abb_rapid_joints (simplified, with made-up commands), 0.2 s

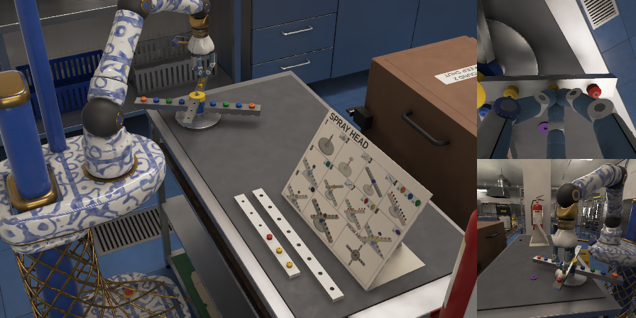R joints -51 45 -20 74 15 64 2, 497 352 128, 0 -1 -100, 88 47 -1, 0, tips 0 -8 147, 6 3 147, -6 3 147. Torso joints 577. Base. Camera -191 -1420 1206, 34 72 -61, 91 -43 0
MoveAbsJ [-51.0,45.1,-20.1,73.6,15.1,64.4,1.5], v10, fine, tool0;
g_MoveTo 0.0;
Set_thumb [0.0,-7.8,146.8];
Set_index [5.9,3.0,147.5];
Set_middle [-6.3,2.9,147.3];
Set_torso [576.9];
Set_base [0.0,0.0,0.0];

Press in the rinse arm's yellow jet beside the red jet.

MoveAbsJ [-50.4,47.4,-19.9,66.0,14.9,69.5,3.0], v200, fine, tool0;
Set_thumb [0.0,0.2,142.8];
Set_index [-5.1,-3.0,141.5];
Set_middle [4.7,-2.1,141.3];
Set_base [-0.1,-0.1,0.0];
